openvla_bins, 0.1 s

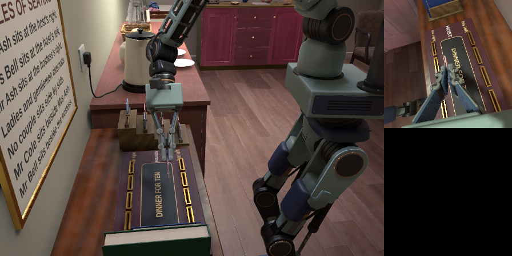R -64 68 830, 7 98 -18, -99 5 -12, 2. Base. Camera 483, 1 -89 -46

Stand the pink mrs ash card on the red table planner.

137 139 116 128 128 128 0 128 128 128
